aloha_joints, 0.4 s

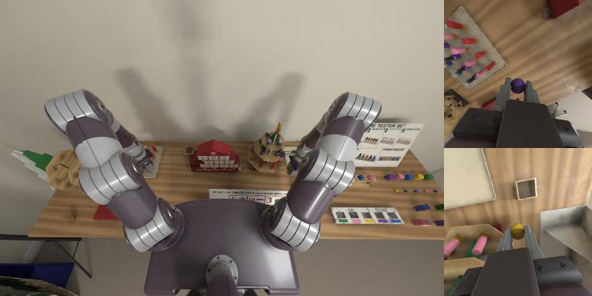R joints 31 48 6 112 -10 19 66, 350 -378 157, -10 0 -99, -99 -5 10, 28. L joints 33 35 17 110 0 18 -79, 356 381 191, -1 -1 -100, -71 -71 1, 30. Torso joints 841. Base. Head 0 57. Camera 13 0 903, 54 0 -84, 0 -100 0
[0.579, 0.618, 0.295, 1.923, 0.009, 0.313, -1.372, 0.32, 0.545, 0.835, 0.111, 1.961, -0.178, 0.325, 1.151, 0.30, 0.841, 0.000, 0.000, 0.000, -0.001, 0.994]

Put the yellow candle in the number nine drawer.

[0.580, 0.602, 0.289, 1.932, 0.008, 0.326, -1.373, 0.00, 0.545, 0.820, 0.106, 1.967, -0.172, 0.339, 1.145, 0.19, 0.798, 0.000, 0.000, 0.000, -0.001, 0.994]
